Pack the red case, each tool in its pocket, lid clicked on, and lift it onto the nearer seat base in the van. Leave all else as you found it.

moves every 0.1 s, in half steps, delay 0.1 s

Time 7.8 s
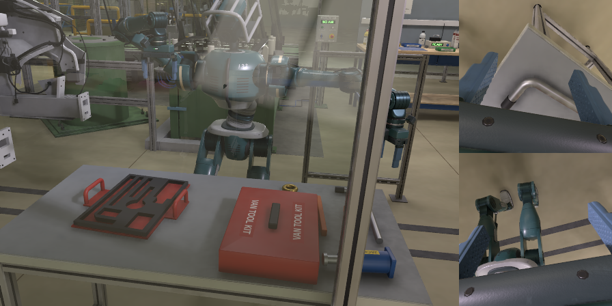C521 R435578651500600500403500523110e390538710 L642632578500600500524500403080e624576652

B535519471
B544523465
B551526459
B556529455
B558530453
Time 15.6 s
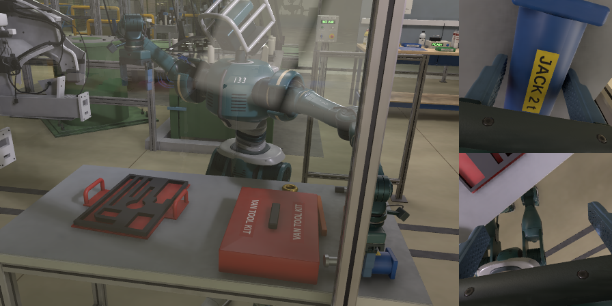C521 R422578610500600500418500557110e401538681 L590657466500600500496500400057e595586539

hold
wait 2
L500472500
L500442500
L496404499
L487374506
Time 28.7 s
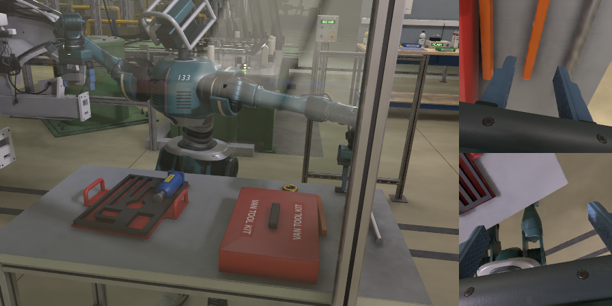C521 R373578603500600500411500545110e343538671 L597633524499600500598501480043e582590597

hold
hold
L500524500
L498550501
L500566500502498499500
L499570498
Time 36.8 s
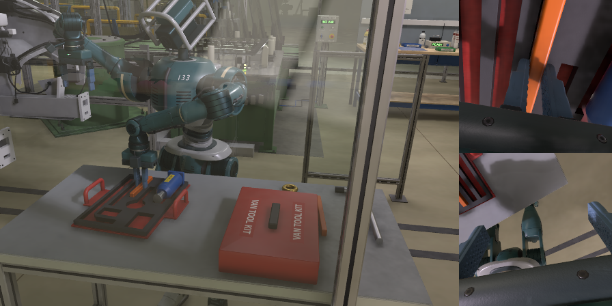C521 R373578603500600500411500545110e343538671 L430656569499600499597500475016e496575544

hold
L502500499
L502478499e504482501
L501450497e509466503
L505424496e518456505
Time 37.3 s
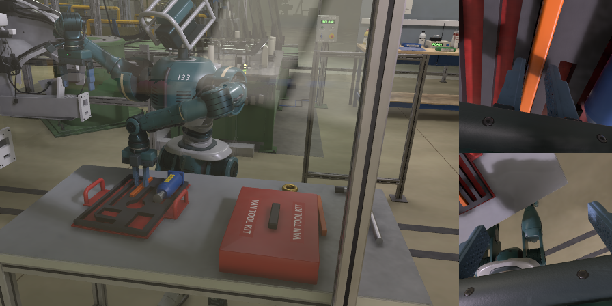C521 R373578603500600500411500545110e343538671 L430652569499600499597500475023e496574544

L515412493e531456505
L536418480e556456505
L561438467500500500523
L581466457
L591486451502498499500
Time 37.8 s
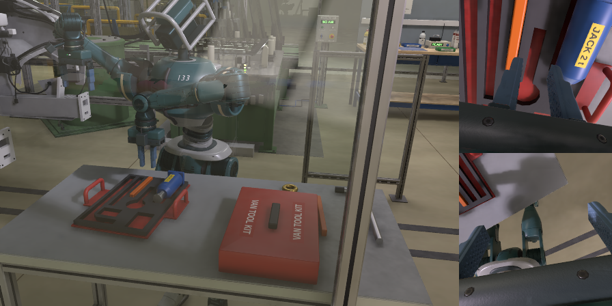C521 R372578603500600500411500545110e343538671 L440633564499600498597501475033e508563545

L597498449
L597500449
L595502450499498498500
L596502452e598514537
L596500454
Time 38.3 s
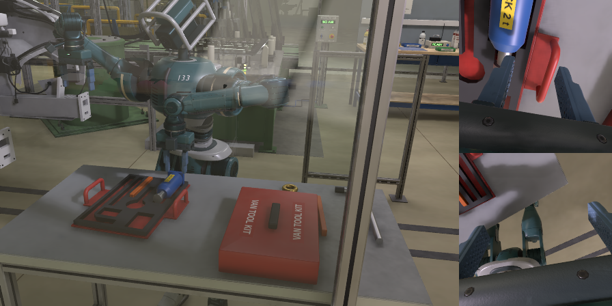C521 R373578603500600500411500545110e343538671 L465633551499600499597501477046e538567550

L598500453500498500500
L600500457
L601500461
L603500466
L604500470499498498500
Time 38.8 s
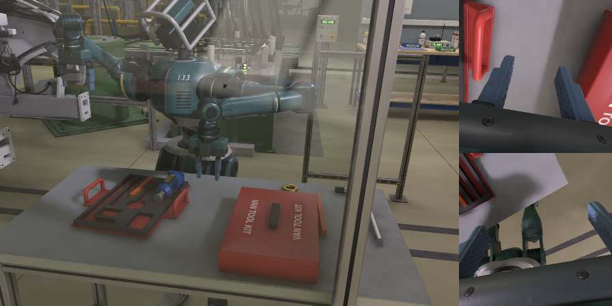C521 R373578603500600500411500545110e343538671 L492632539499600499597501478046e561574564

L606500476
L605500480
L606500484500498500500
L608500488
L608500494e530534566
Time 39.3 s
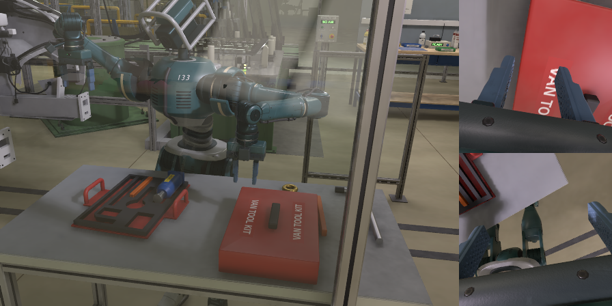C521 R373578603500600500411500545110e343538671 L520632534499600499598501479046e576583582

L608500501499498498500e525536563
L609500504e521538563
L607500507e514532554
L607500511502498499500e510528551
L607500513e510514549
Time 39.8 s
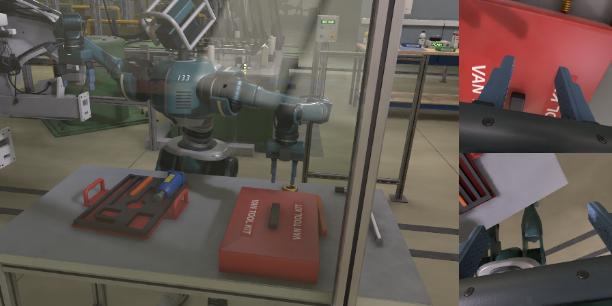C521 R373578603500600500411500545110e343538671 L549632534499600499598501480046e583592599

L607500513499498498500e510502549
L607500513499498498500e509484541
L607500513e506488532
L607500513e505486528
L607500513499498498500e504480520
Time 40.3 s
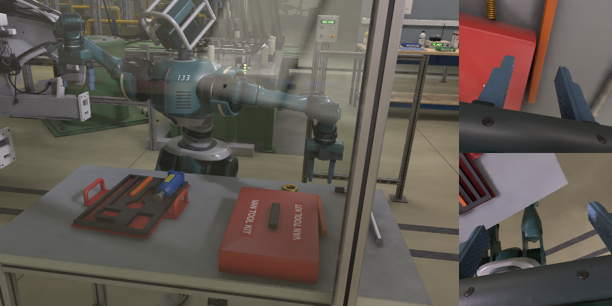C521 R373578603500600500411500545110e343538671 L578632538499600500598501482046e585593611

L608500515e502488514
L607500513
L607500513500498500500
L603504513
L592512512
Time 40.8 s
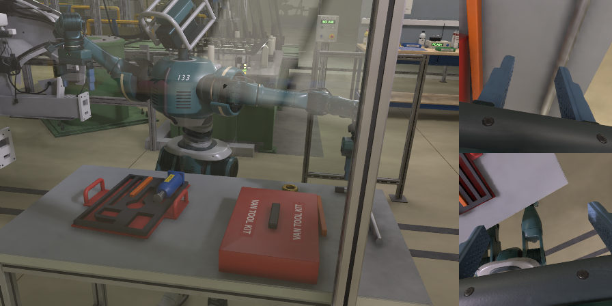C521 R373578603500600500411500545110e343538671 L607633542498600500599501483046e585589613

L561526507e498504486
L530536503
L510526499
L502510499499500498500
hold
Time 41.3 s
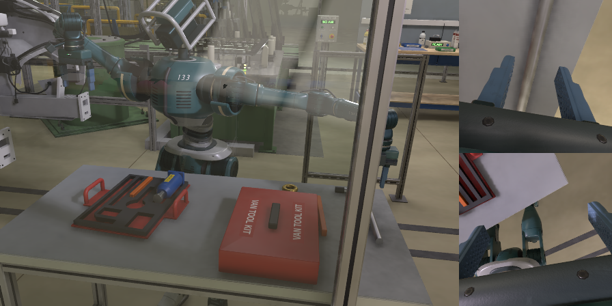C521 R373578603500600500411500545110e343538671 L619639544499600500599501483046e585589610

L499500498
L499504498
L500520500
L500538500
L503552501500498500500
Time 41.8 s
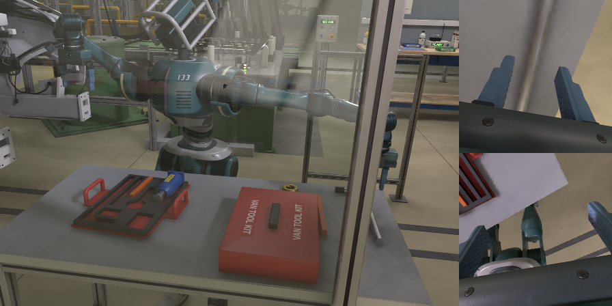C521 R373578603500600500411500545110e343538671 L619641544499600500599500483046e585589611

L502556499
L500556500e499516496
L498554501499500498500
L501546502
L500532500
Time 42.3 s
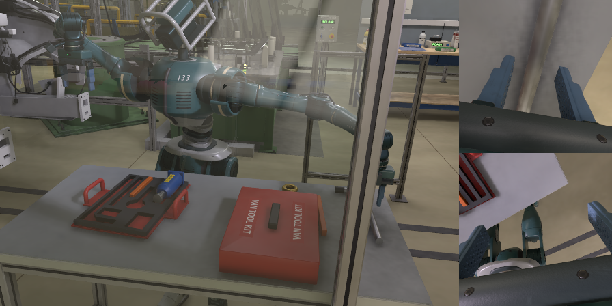C521 R373578603500600500411500545110e343538671 L619656544500600500599500484046e585592610

L500516500
hold
L500500500
L500500500500500500460
L500500500500500500460
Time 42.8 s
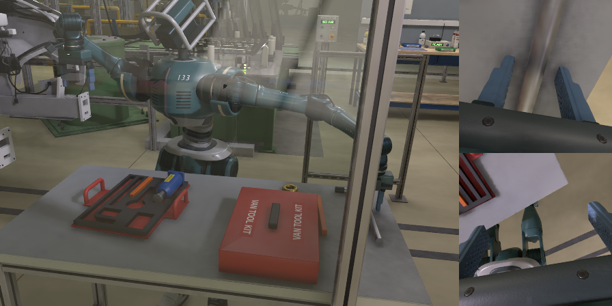C521 R373578603500600500411500545110e343538671 L619659544500600500599500484046e585593610

L500500500500500500460
L500500500500500500467
hold
hold
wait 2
L500472500
